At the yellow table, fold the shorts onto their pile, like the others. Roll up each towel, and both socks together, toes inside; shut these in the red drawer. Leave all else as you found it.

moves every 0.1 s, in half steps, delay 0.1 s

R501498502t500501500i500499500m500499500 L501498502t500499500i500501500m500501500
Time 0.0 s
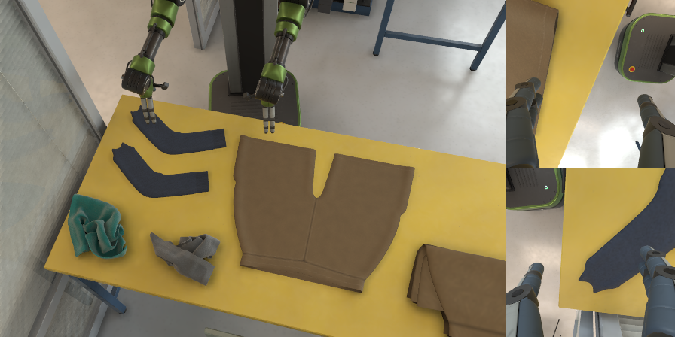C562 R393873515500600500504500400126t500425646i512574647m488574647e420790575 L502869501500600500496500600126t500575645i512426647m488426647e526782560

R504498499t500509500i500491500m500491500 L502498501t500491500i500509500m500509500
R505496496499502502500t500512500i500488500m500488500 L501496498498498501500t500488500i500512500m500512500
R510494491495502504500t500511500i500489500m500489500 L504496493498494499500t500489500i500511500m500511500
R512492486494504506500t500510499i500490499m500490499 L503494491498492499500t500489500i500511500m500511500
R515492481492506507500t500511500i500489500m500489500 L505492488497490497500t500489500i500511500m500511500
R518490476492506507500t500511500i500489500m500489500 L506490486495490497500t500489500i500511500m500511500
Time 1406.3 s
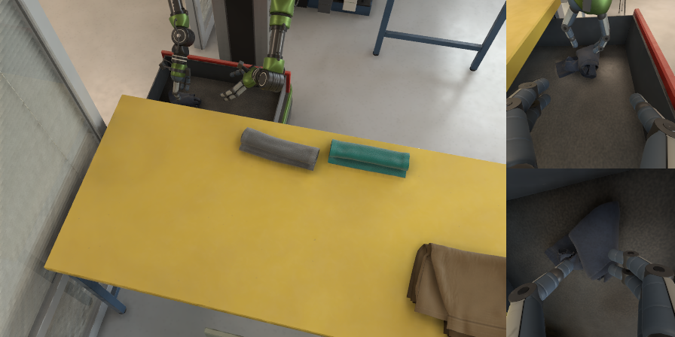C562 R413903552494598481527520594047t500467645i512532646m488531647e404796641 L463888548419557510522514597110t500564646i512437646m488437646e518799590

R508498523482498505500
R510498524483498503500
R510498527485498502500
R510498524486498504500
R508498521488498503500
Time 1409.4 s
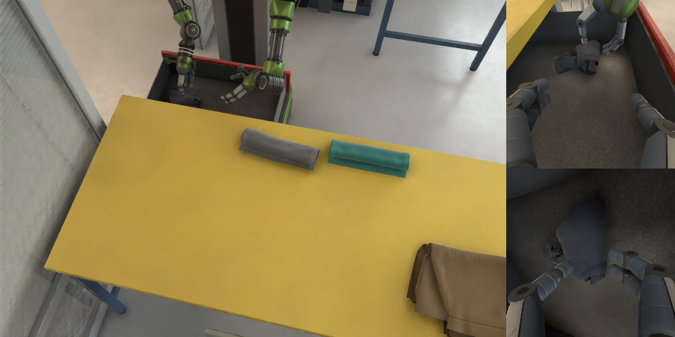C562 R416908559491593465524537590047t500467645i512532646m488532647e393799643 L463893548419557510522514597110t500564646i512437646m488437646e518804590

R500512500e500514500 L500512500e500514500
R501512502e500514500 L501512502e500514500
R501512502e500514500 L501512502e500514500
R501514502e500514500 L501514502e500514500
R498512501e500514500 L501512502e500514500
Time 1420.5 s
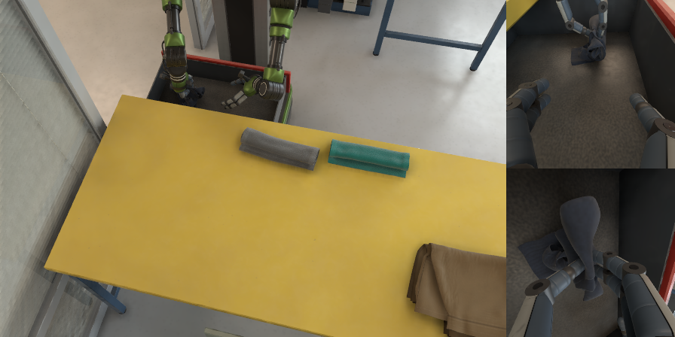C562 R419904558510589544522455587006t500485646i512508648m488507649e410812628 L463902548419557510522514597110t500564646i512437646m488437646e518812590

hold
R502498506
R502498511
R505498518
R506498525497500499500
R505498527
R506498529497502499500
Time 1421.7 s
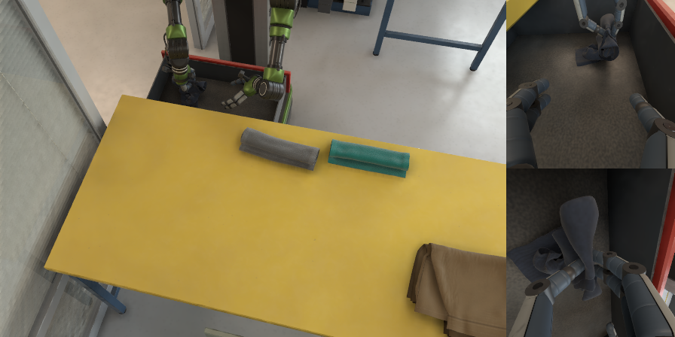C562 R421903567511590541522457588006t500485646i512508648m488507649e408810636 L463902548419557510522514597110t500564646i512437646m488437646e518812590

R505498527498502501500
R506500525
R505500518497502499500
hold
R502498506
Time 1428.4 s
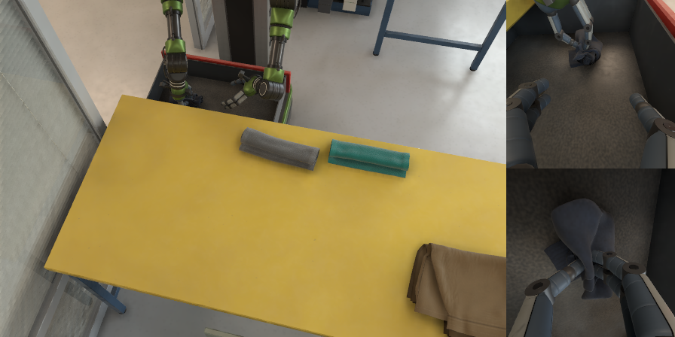C562 R417912549509595529524470592006t500484646i512507648m488507649e410812624 L463902548419557510522514597110t500564646i512437646m488437646e518812590

R499504498484500505500
R500504500486500504500
R500502500486500504500
R500502500489500505500
R501500502490500504500
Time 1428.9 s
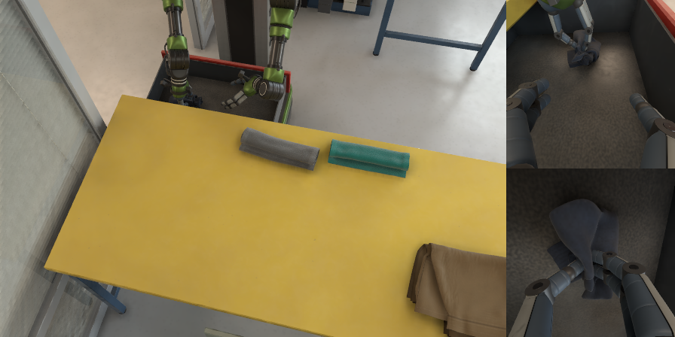C562 R417913548506598520525479595006t500484646i512507648m488507649e409812627 L463902548419557510522514597110t500564646i512437646m488437646e518812590

hold
R501500502496500500500
hold
hold
hold
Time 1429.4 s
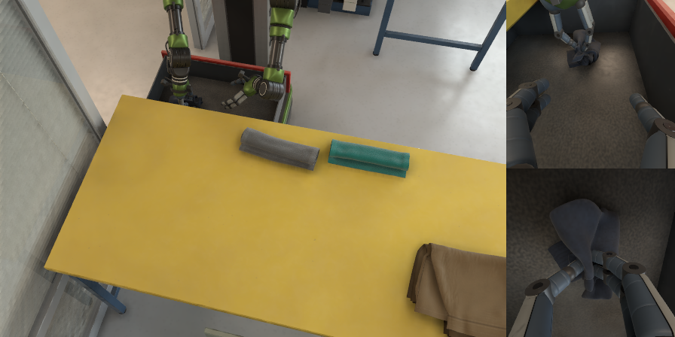C562 R417913548505598517525483595006t500484646i512507648m488507648e409812629 L463902548419557510522514597110t500564646i512437646m488437646e518812590

hold
R497500499492500503500t500510496i500493497m500491496
R499498498484500505500t500500498i500505499m500504498
R499496498478500507500t500490499i500518499m500517498
R499496498478500507500t500486499i500521499m500521498
R498496497477500508500t500486500i500521499m500521499
R500496496477500508500t500493500i500511500m500516499
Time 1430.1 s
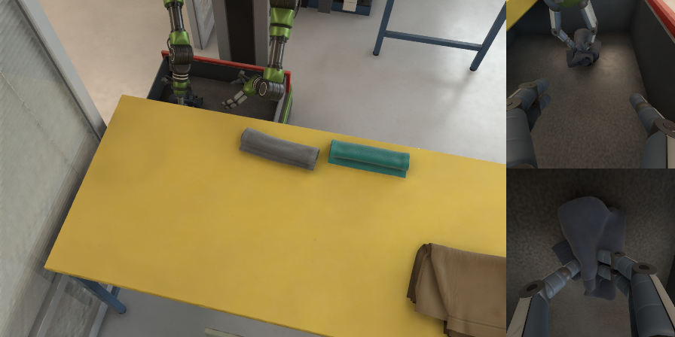C562 R417912547502600507525493596026t500476645i512520647m488519646e408811633 L463902548419557510522514597110t500564646i512437646m488437646e518812590

R501496497475500506500i500504500m500511499
R501494497475500506500m500507500
R499494498475500506500i500499500
R499496498477500508500m500501501
R498496497478500507500m500499501
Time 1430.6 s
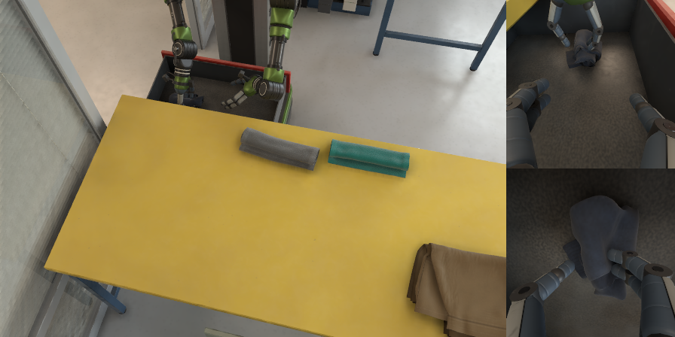C562 R416911546497599488525512596047t500469645i512530647m488536646e405810639 L463902548419557510522514597110t500564646i512437646m488437646e518812590

R500496496478500507500m500497501
R500496496478500507500m500496500
R500496496475500506500m500496500
R498496497475500506500m500496500
R500496496475500506500m500496500
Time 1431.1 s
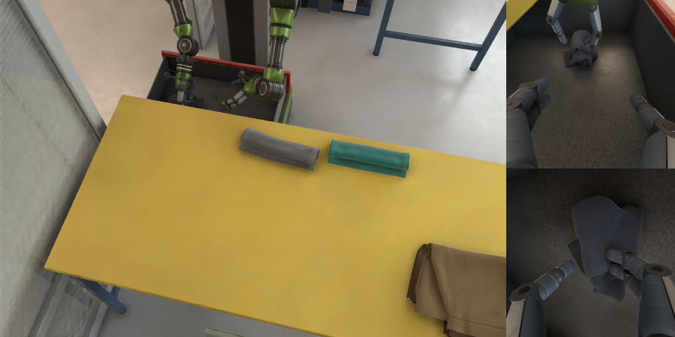C562 R416911544492596472525529593045t500469645i512530647m488532646e402809640 L463902548419557510522514597110t500564646i512437646m488437646e518812590

hold
R502498499
Rm500498500
hold
hold
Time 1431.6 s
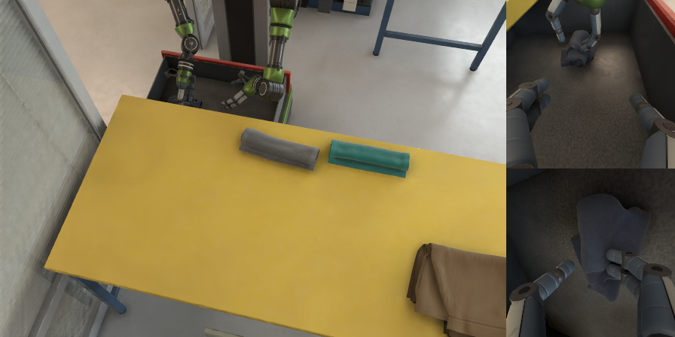C562 R416910544490593464524537590043t500469645i512530647m488528646e401809640 L463902548419557510522514597110t500564646i512437646m488437646e518812590

hold
Rm500501501
R500498500t500498500i500502500m500504501
R500494500
R501488502t500498500m500504500
R501480502m500503500
R501474502
R499470503498500501500
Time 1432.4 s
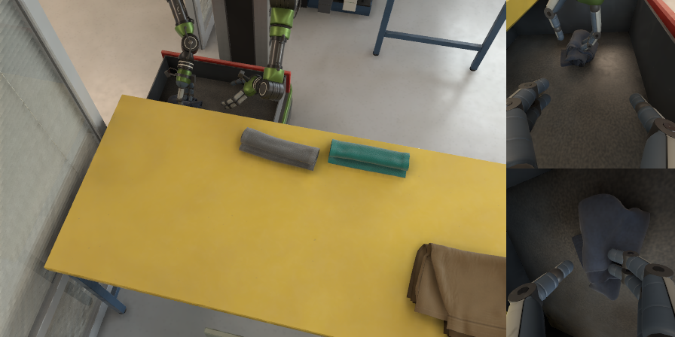C562 R416909543490593464524537590047t500467645i512532647m488532647e401809641 L463902548419557510522514597110t500564646i512437646m488437646e518812590

R502470503m500500499
R503470505
R502474506m500499500
R502476511
R502476515
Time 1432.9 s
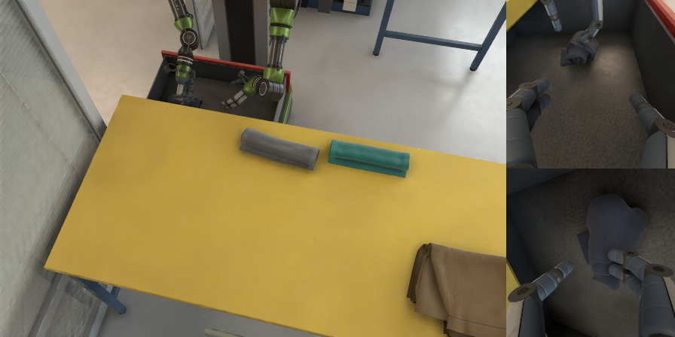C562 R416903544490593464524538589048t500467645i512532647m488532646e399807645 L463902548419557510522514597110t500564646i512437646m488437646e518812590

R502478522502500499500
R503480527
R505482530502500499500
R504486533
R504488528
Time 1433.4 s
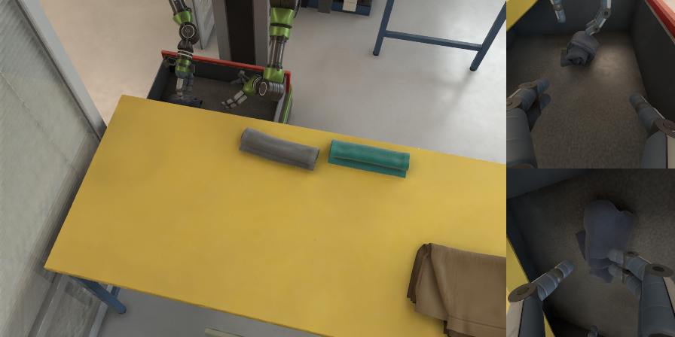C562 R417898548490593464524537590047t500467645i512532647m488532647e395805649 L463902548419557510522514597110t500564646i512437646m488437646e518812590

R502492522502500499500
hold
R502498506
hold
hold
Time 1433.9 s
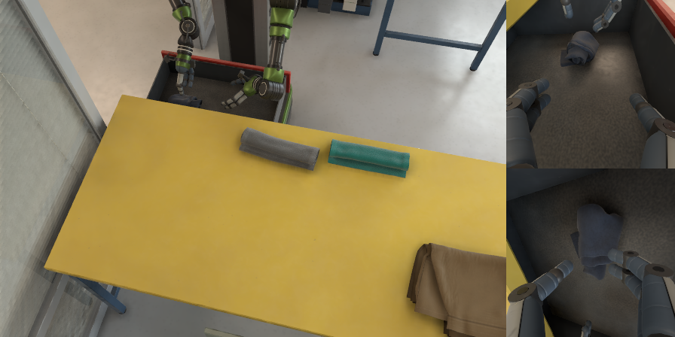C562 R417897553491593465524536590047t500467645i512532647m488532647e392804651 L463902548419557510522514597110t500564646i512437646m488437646e518812590

hold
R500502504
R502506506498502501500
R502514511
R503520512498504501500
R504524514498504501500
R502526515
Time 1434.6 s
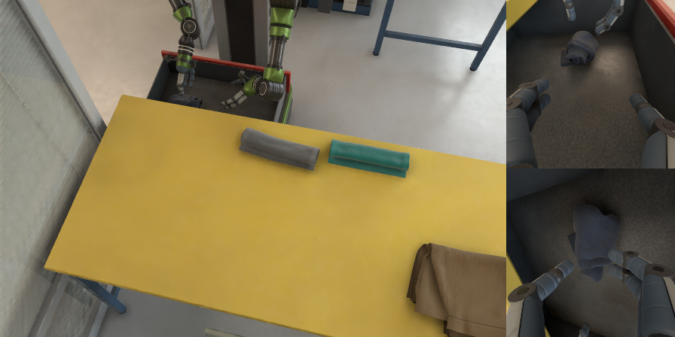C562 R417899554490593464525537589047t500467645i512532647m488532647e390804649 L463902548419557510522514597110t500564646i512437646m488437646e518812590

R501528513497502502500
R503528512
R502528511498502501500
R503530508
R502530506
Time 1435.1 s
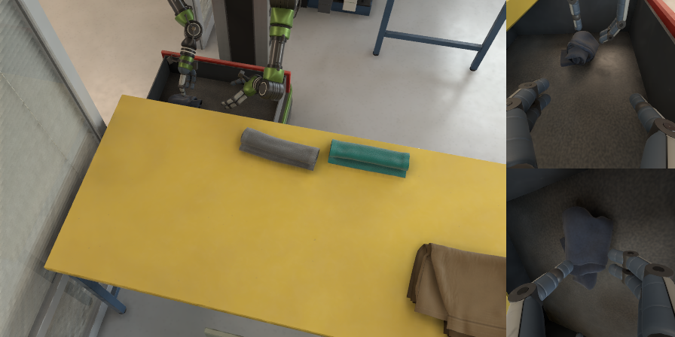C562 R418905556489592463526539588047t500467645i512532647m488532647e389805646 L463902548419557510522514597110t500564646i512437646m488437646e518812590

R502530503
R500530504
R499532503
R499530503
R501528502
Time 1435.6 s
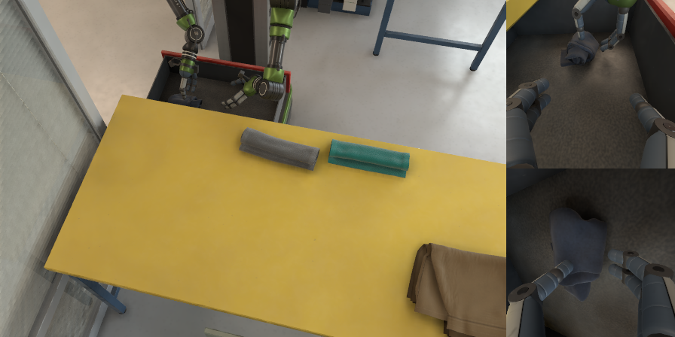C562 R418912557488592463527539588047t500467645i512532647m488532647e391807641 L463902548419557510522514597110t500564646i512437646m488437646e518812590

R501522502
R501516502
hold
hold
hold
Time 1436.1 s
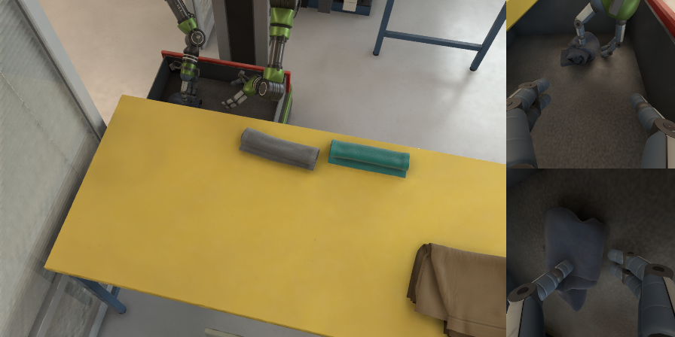C562 R418916557488592463527538588047t500467645i512532647m488532647e393808639 L463902548419557510522514597110t500564646i512437646m488437646e518812590

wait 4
R499502498t500503500i500497500m500496500
R500504496t500505500i500495500m500495500
R497504492m500495500
R497504492t500505500i500495500m500494500
R497504492497500499500t500505500i500495500m500494500
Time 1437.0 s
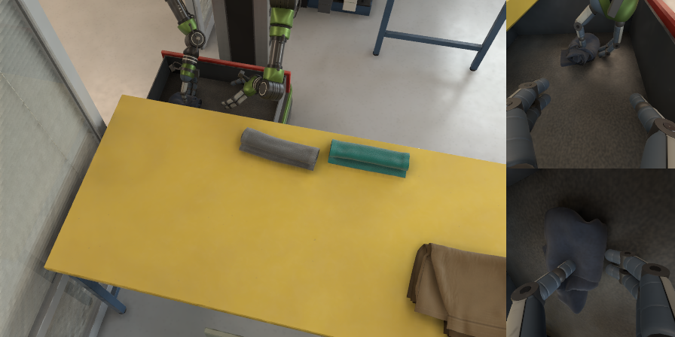C562 R417917556488592463527538588038t500472645i512527646m488526647e394808639 L463902548419557510522514597110t500564646i512437646m488437646e518812590

R498504494496500500500t500505500i500495500m500494500
R498502494492500503500t500505500i500495500m500494500
R500502493490500504500t500505500i500495500m500494500
R498502494490500504500t500505500i500495500m500494500
R498502494489500502500t500505500i500495500m500494500
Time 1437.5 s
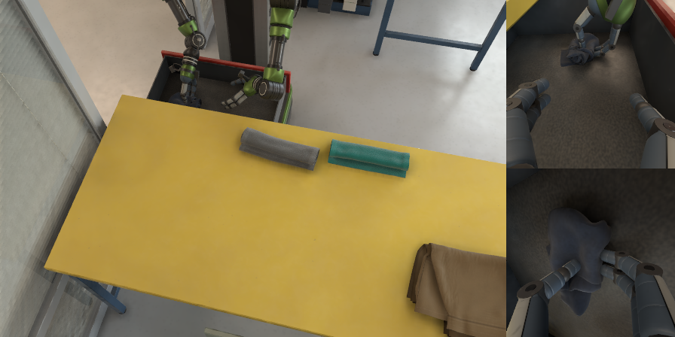C562 R417917555487590459526543586023t500479645i512520647m488518647e395809637 L463902548419557510522514597110t500564646i512437646m488437646e518812590

R498502494488500503500t500505500i500495500m500494500
R498502494484500505500t500505500i500495500m500494500
R498502494483502506500t500505500i500495500m500494500
R498502494483500506500t500505500i500495500m500493499
Rt500506500i500495500m500493499
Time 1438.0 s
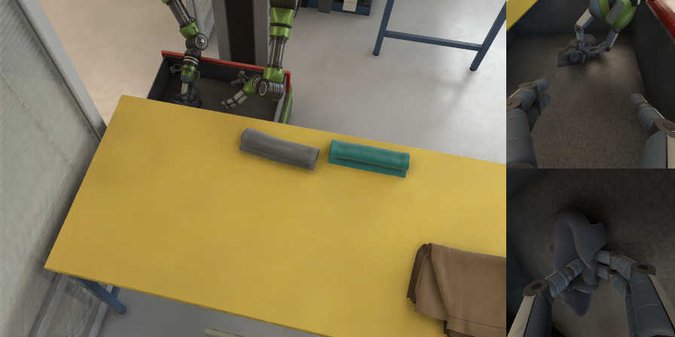C562 R416917553484585449525553581011t500484646i512513647m488511647e396810633 L463902548419557510522514597110t500564646i512437646m488437646e518812590

R499500498494500502500t500506499i500495500m500493499
Rt500505499i500494500m500493499
Rt500502499i500494500m500493499
Ri500493499m500492499
Ri500493499
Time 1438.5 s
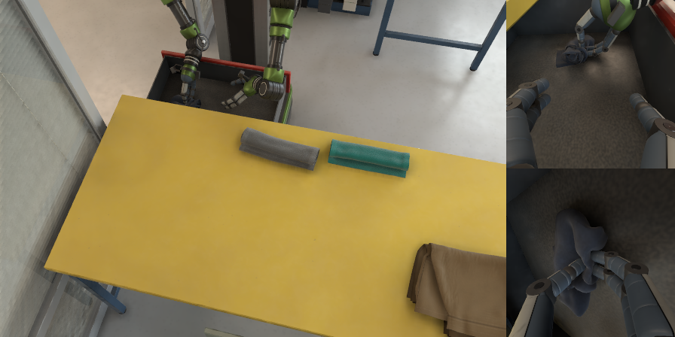C562 R416917553484583447525555579006t500484647i512509648m488507648e396810632 L463902548419557510522514597110t500564646i512437646m488437646e518812590

Ri500492499
Rt500506498i500497498m500494497
Rt500510496i500495497m500492496
R501500502t500514495i500493496m500490495
Ri500492496m500489495
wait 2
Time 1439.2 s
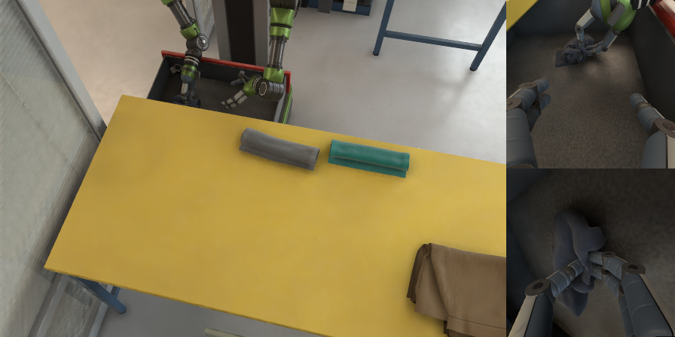C562 R416917553484583447525555579003t500484646i512506647m488505648e396810632 L463902548419557510522514597110t500564646i512437646m488437646e518812590

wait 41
R499498503502500499500
R502496506504500500500
R501494509506502498500
R503492512511502498500
R502490515514504496500
R503488517516504495500
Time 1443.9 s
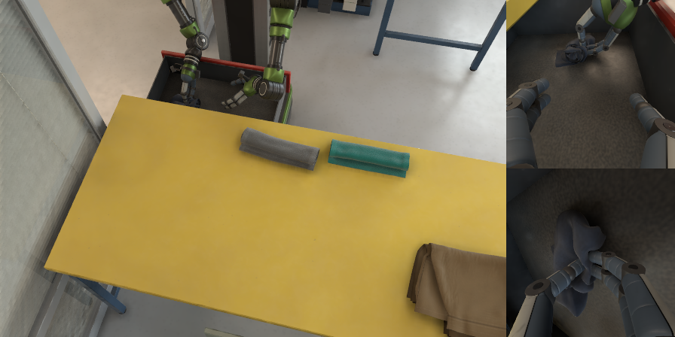C562 R417917554484585450526553581003t500485646i512506647m488505648e395810634 L463902548419557510522514597110t500564646i512437646m488437646e518812590

R505486518517504494500
R505484518519502493500
R503484517522502493500
R504482514523502492500
R503480512525502491500
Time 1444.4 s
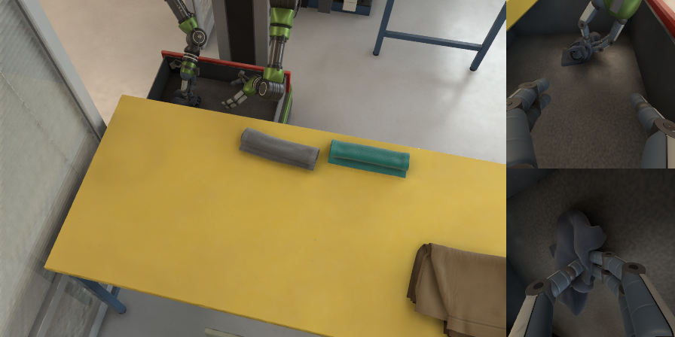C562 R417914558487592464530539587003t500485646i512506647m488505648e391807640 L463902548419557510522514597110t500564646i512437646m488437646e518812590

R504480510524500490500
R504480510524500490500
R503480508524500490500
R503480508525500491500
R502482506523500492500
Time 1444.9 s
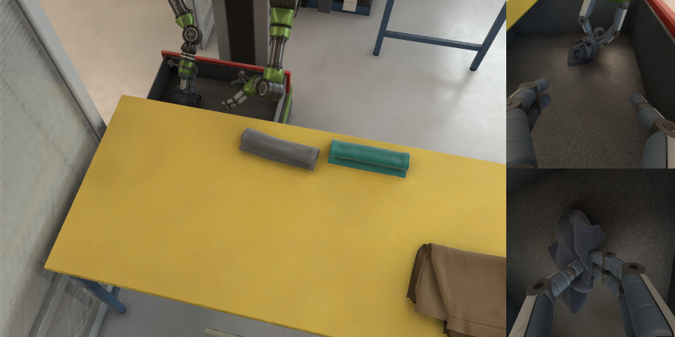C562 R418911560492598479532522592003t500485646i512506647m488505648e393806646 L463902548419557510522514597110t500564646i512437646m488437646e518812590

R502484503523498492500
R500486500523498492500
R499488498525498491500
R499488498525498491500
R500488496524496490500
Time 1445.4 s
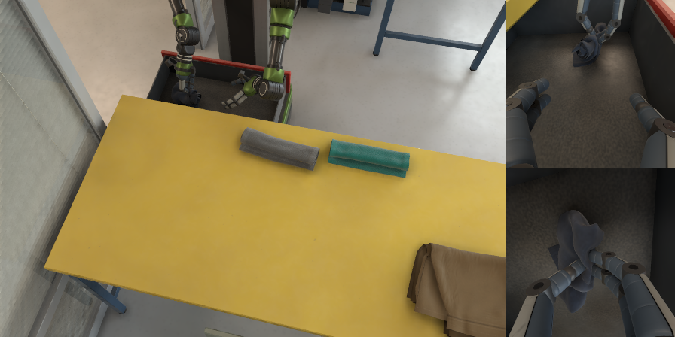C562 R418908561498600497532504595003t500485646i512506647m488505648e399806648 L463902548419557510522514597110t500564646i512437646m488437646e518812590

R500490496523496492500
R498490494523494492500
R500492493523494492500
R499492491525496491500
R498496494525496491500
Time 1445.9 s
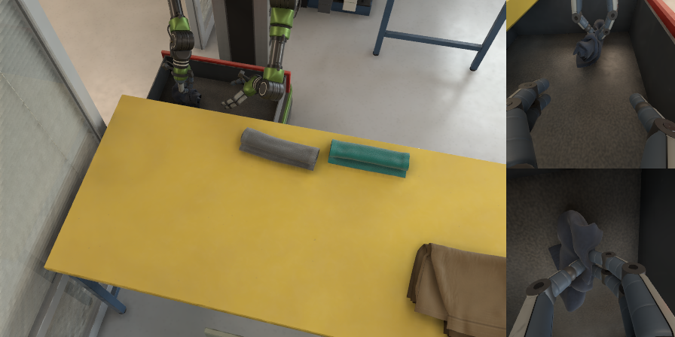C562 R418905560504599516529483594003t500486646i512506647m488505648e406809642 L463902548419557510522514597110t500564646i512437646m488437646e518812590

R497496492525496491500
R497498492525496491500
R497500488525498494500
R498502485523498495500
R498504485522498493500
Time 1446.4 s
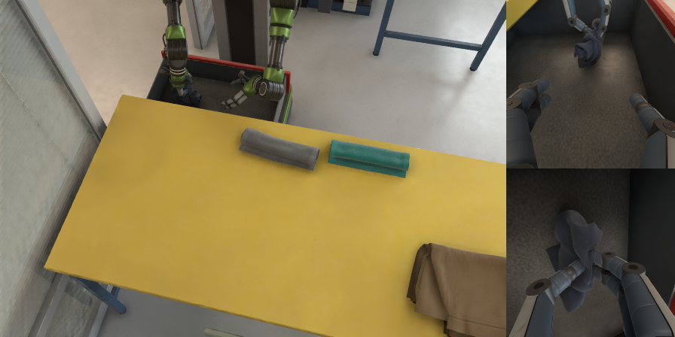C562 R418905559509594532526467591002t500486646i512506647m488505648e409811635 L463902548419557510522514597110t500564646i512437646m488437646e518812590

R496504486520498494500
R496504486516498495500
R497504488514498496500
R499502491511500498500
R498502494508500497500
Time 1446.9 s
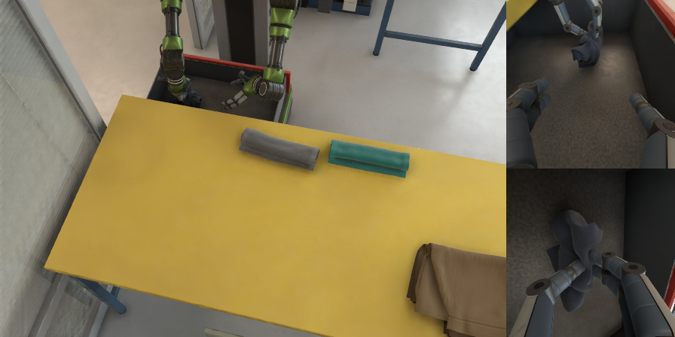C562 R417906556512589545523454586002t500486646i512506647m488505648e410812624 L463902548419557510522514597110t500564646i512437646m488437646e518812590

hold
hold
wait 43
R500500500
R500502500
R501504497498500501500
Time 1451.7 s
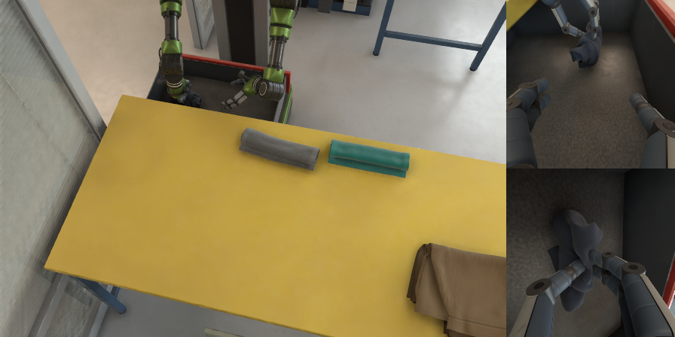C562 R417906555513587548522450584002t500486646i512506647m488505648e410812621 L463902548419557510522514597110t500564646i512437646m488437646e518812590

R500506496497500502500
R498508494494500502500
R498510494492500503500
R497512492489500502500
R497512492488500503500
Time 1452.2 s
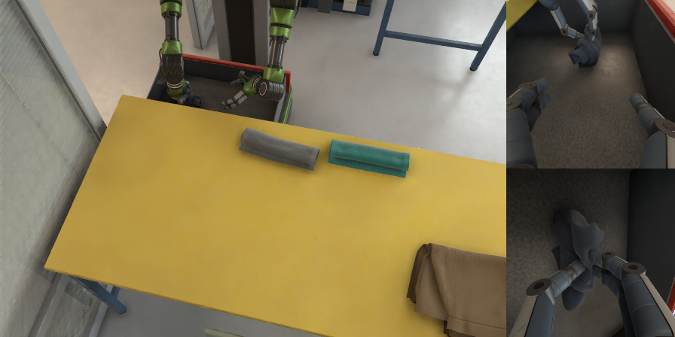C562 R417908553512589545523453586002t500486646i512506647m488505648e410812621 L463902548419557510522514597110t500564646i512437646m488437646e518812590

R498512494488500503500
R500510496488500503500
R501508497488500503500
R499506498488500503500
R499504498488500503500
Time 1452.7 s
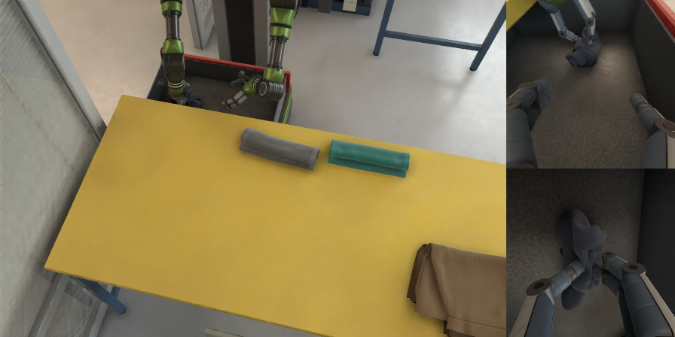C562 R416910552510592538524461589002t500486646i512506647m488505648e410812623 L463902548419557510522514597110t500564646i512437646m488437646e518812590

R499504498488500503500
R501504497488500503500
R500504500489500505500
R500504500489500505500
R500504500488500503500
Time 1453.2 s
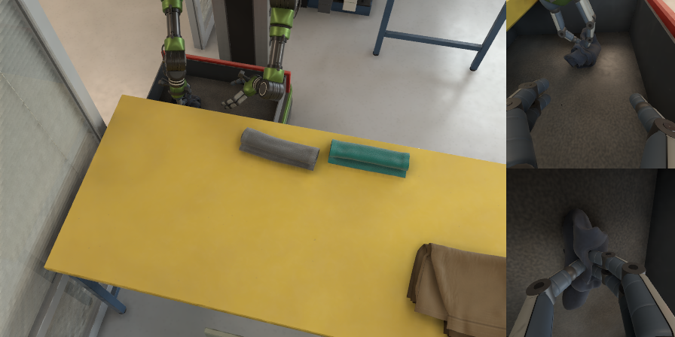C562 R416911551508595530524469592002t500486646i512506647m488505648e410812626 L463902548419557510522514597110t500564646i512437646m488437646e518812590

R500502500488500503500
R501502502488500503500
R499502503488500503500
R501502502489500502500
R500500500490500504500
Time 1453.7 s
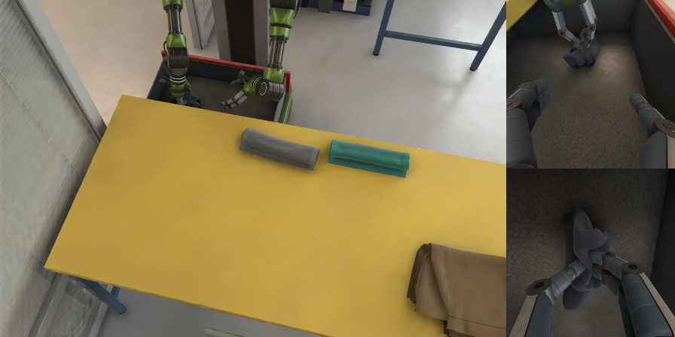C562 R416912550506598521525478594002t500486646i512505647m488505648e409811630 L463902548419557510522514597110t500564646i512437646m488437646e518812590

hold
R499500503495500503500
hold
hold
hold
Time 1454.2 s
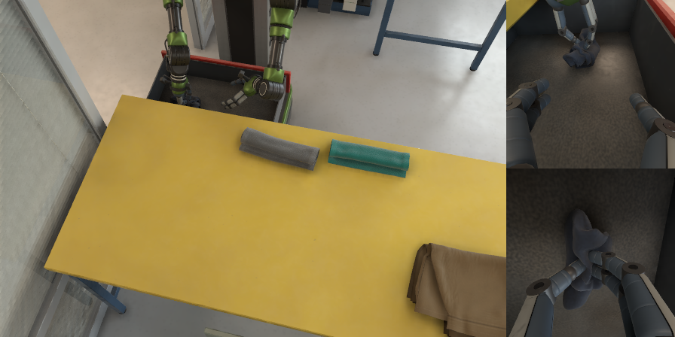C562 R416912550504598517525482595002t500486646i512505647m488505648e409811632 L463902548419557510522514597110t500564646i512437646m488437646e518812590

hold
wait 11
R500500500492500503500
R499498498486500504500t500507497i500497498m500494497
R499496498479500504500t500496499i500510500m500509499
R501494497477500505500t500486499i500521500m500521499
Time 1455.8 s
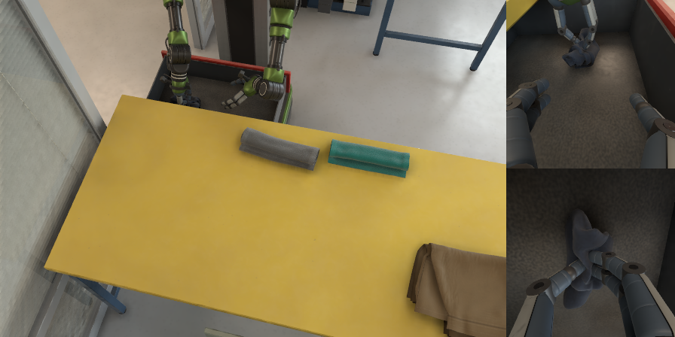C562 R416912550502599511526489596004t500485646i512507646m488506648e408811634 L463902548419557510522514597110t500564646i512437646m488437646e518812590

R500494500475500506500t500484500i500523500m500524499
R501494497475500506500t500487500m500522499
R499496498475500506500t500494500i500508500m500511499
R498496497477500508500m500503500
R498496497477500508500m500499500
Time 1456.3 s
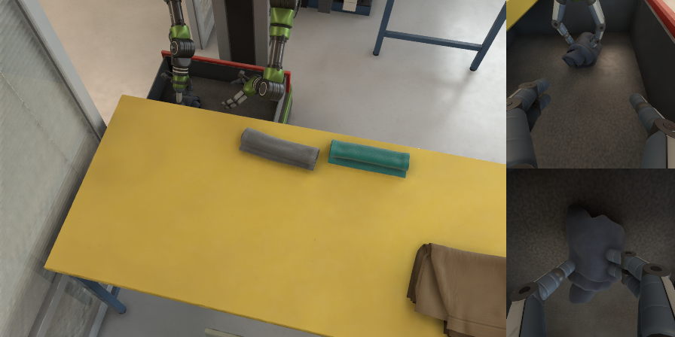C562 R415911549499600495526505596044t500469645i512529647m488531646e406810639 L463902548419557510522514597110t500564646i512437646m488437646e518812590

R499496498475500506500
R499494498475500506500
R499494498477500505500
R500496496477500505500
R500496496475500506500
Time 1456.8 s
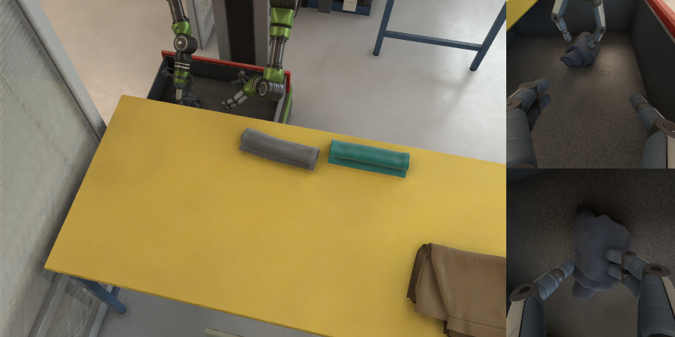C562 R415910548494598479525522594043t500469645i512529647m488530646e403809643 L463902548419557510522514597110t500564646i512437646m488437646e518812590

R498496497477500508500
R501496497478500507500
R501496497483500503500
hold
hold
